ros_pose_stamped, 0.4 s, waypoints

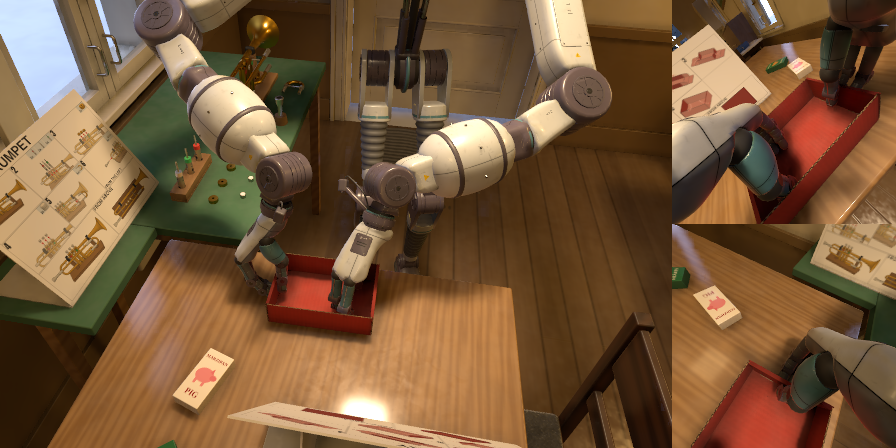R 652 -364 767, 31 37 -88, -6 -91 -41, 5, tips 21 48 151, 29 72 154, 6 74 153. L 671 -208 762, 0 0 -100, -88 48 0, 50, tips 21 -23 153, 30 -93 154, 6 -94 154. Camera 1324 -274 1591, -72 4 -69, 4 100 1
right_pose: {position: {x: 0.6517, y: -0.3643, z: 0.7671}, orientation: {x: -0.967, y: 0.059, z: -0.145, w: 0.201}}
right_gripper: {position: 0.0046}
right_thumb: {thumb_x: 0.0212, thumb_y: 0.0480, thumb_z: 0.1513}
right_index: {index_x: 0.0286, index_y: 0.0723, index_z: 0.1535}
right_middle: {middle_x: 0.0059, middle_y: 0.0736, middle_z: 0.1533}
left_pose: {position: {x: 0.6714, y: -0.2078, z: 0.7622}, orientation: {x: -0.510, y: 0.860, z: 0.001, w: 0.000}}
left_gripper: {position: 0.0504}
left_thumb: {thumb_x: 0.0213, thumb_y: -0.0225, thumb_z: 0.1533}
left_index: {index_x: 0.0300, index_y: -0.0931, index_z: 0.1544}
left_middle: {middle_x: 0.0060, middle_y: -0.0936, middle_z: 0.1542}

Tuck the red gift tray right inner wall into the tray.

right_pose: {position: {x: 0.6520, y: -0.3668, z: 0.7698}, orientation: {x: -0.974, y: 0.064, z: -0.155, w: 0.154}}
right_gripper: {position: 0.0057}
right_thumb: {thumb_x: 0.0212, thumb_y: 0.0470, thumb_z: 0.1514}
right_index: {index_x: 0.0286, index_y: 0.0733, index_z: 0.1535}
right_middle: {middle_x: 0.0058, middle_y: 0.0746, middle_z: 0.1534}
left_pose: {position: {x: 0.6700, y: -0.2074, z: 0.7480}, orientation: {x: -0.514, y: 0.858, z: 0.001, w: 0.005}}
left_gripper: {position: 0.0492}
left_thumb: {thumb_x: 0.0252, thumb_y: -0.0245, thumb_z: 0.1534}
left_index: {index_x: 0.0300, index_y: -0.0948, index_z: 0.1550}
left_middle: {middle_x: 0.0061, middle_y: -0.0932, middle_z: 0.1543}
